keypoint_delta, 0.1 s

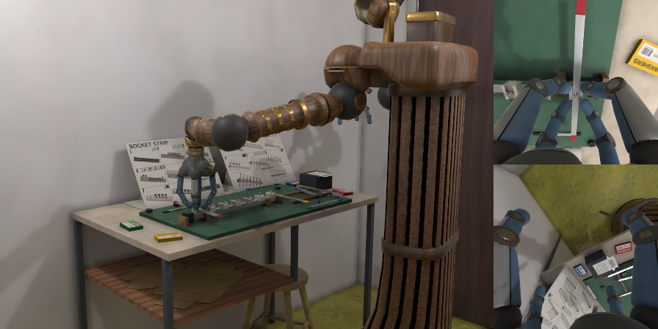R 516 254 2756, 0 100 0, -54 0 -84, 195, tips 0 -110 179, 109 0 179, 0 109 179, -109 0 179. L -183 488 1944, 0 100 0, -3 0 -100, 30, tips 0 25 179, 25 0 179, 0 -25 179, -25 0 179. Base. Camera 573, 0 17 98, 100 0 0

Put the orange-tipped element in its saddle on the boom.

R500500500500500500500500500 L500500500501500504499500495t500499500i500500500m500500500r500500500 B500500500
